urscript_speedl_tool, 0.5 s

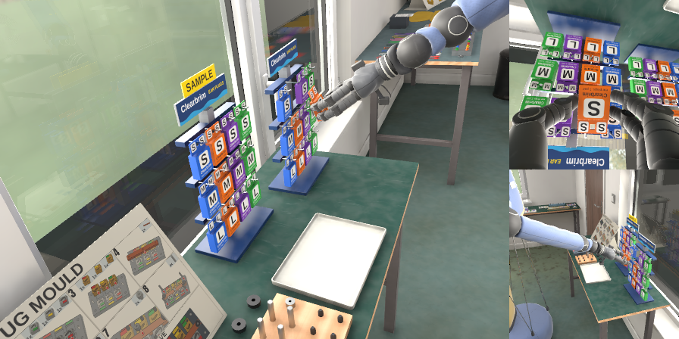R 135 431 1047, -79 54 31, -36 1 -93, 49, tips 0 -36 177, 15 35 178, -15 35 178. Base. Camera 692, -6 50 86, 99 13 0

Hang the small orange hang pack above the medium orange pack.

speedl(in_tool([-0.055, -0.017, 0.001, -0.01, 0.07, 0.00]), a=5)
rq_move(198)
set_thumb([0.000, 0.000, 0.000])
set_index([0.000, 0.000, 0.000])
set_middle([0.000, 0.000, 0.000])
set_base([0.000, 0.000, 0.000])
